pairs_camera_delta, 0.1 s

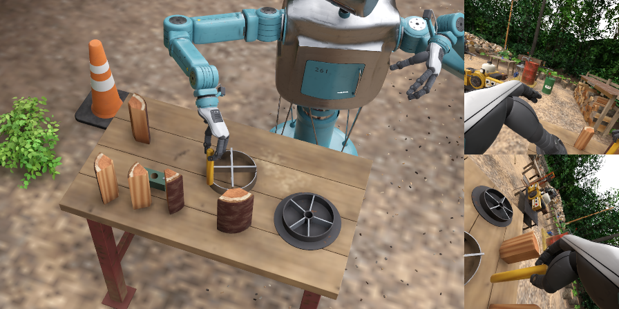R -62 -3 1774, -28 83 49, 58 55 -60, 15, tips 16 31 124, 21 62 125, 4 61 125. L 471 -206 1685, -85 48 22, -22 -70 68, 96, tips 15 12 123, 21 -106 124, 4 -106 125. Base. Camera 2391, 3 -62 -79

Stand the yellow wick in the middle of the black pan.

R: position x=+53 y=+14 z=-8 rotation rx=-0.3 ry=-1.8 rz=-3.0 grip=-15 thumb thumb_x=+1 thumb_y=+9 thumb_z=-2 index index_x=+0 index_y=-6 index_z=-2 middle middle_x=+0 middle_y=-3 middle_z=-1 | L: position x=+0 y=+0 z=+0
